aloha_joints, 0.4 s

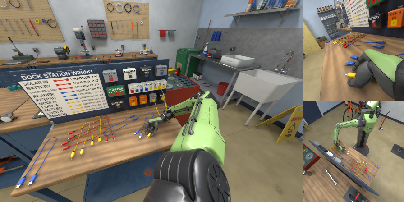R joints -48 85 74 56 114, 327 -447 15, -7 75 -65, 100 8 -1, 16, tips 15 25 124, 15 69 126, 6 43 74, -10 40 66. Torso joints 715. Base. Head -60 36. Camera 94 -76 607, 41 -70 -58, -86 -50 0
[-0.844, 1.482, 1.300, 0.984, 1.990, 0.17, 0.015, 0.025, 0.124, 0.015, 0.069, 0.126, 0.006, 0.043, 0.074, -0.010, 0.040, 0.066, 0.715, 0.000, 0.000, 0.000, -1.044, 0.620]

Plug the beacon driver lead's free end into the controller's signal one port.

[-0.839, 1.468, 1.290, 0.990, 1.985, 0.08, 0.015, 0.031, 0.125, 0.015, 0.063, 0.125, 0.006, 0.044, 0.074, -0.010, 0.040, 0.066, 0.715, 0.000, 0.000, 0.000, -1.043, 0.620]
